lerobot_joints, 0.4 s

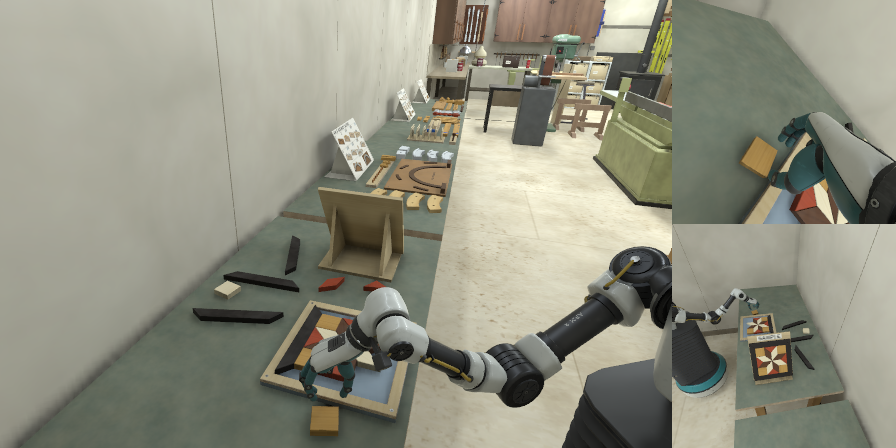R joints 58 -3 76 -10 -88 10, 692 -228 80, 2 0 -100, 98 -19 2, 45, tips 15 17 124, 24 77 125, 6 77 125, -10 41 66, -21 39 60. Torso joints 224. Base. Camera 812 349 745, -20 -88 -43, -98 21 1
{"j1.pos": 58.1, "j2.pos": -2.9, "j3.pos": 76.0, "j4.pos": -9.8, "j5.pos": -88.0, "j6.pos": 9.6, "grip.pos": 47, "thumb_x.pos": 14.9, "thumb_y.pos": 16.7, "thumb_z.pos": 124.4, "index_x.pos": 24.1, "index_y.pos": 77.0, "index_z.pos": 125.4, "middle_x.pos": 6.3, "middle_y.pos": 77.1, "middle_z.pos": 125.4, "ring_x.pos": -9.8, "ring_y.pos": 40.6, "ring_z.pos": 66.0, "little_x.pos": -21.5, "little_y.pos": 38.8, "little_z.pos": 59.9, "t1.pos": 224.3, "forward.pos": 0.0, "left.pos": 0.0, "turn_left.pos": 0.0}

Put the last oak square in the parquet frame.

{"j1.pos": 60.2, "j2.pos": -4.6, "j3.pos": 71.0, "j4.pos": -12.5, "j5.pos": -86.5, "j6.pos": 12.4, "grip.pos": 47, "thumb_x.pos": 14.8, "thumb_y.pos": 17.0, "thumb_z.pos": 124.4, "index_x.pos": 24.1, "index_y.pos": 76.9, "index_z.pos": 125.5, "middle_x.pos": 6.2, "middle_y.pos": 76.9, "middle_z.pos": 125.4, "ring_x.pos": -9.8, "ring_y.pos": 40.6, "ring_z.pos": 66.1, "little_x.pos": -21.1, "little_y.pos": 39.2, "little_z.pos": 59.5, "t1.pos": 224.3, "forward.pos": 0.0, "left.pos": 0.0, "turn_left.pos": 0.0}
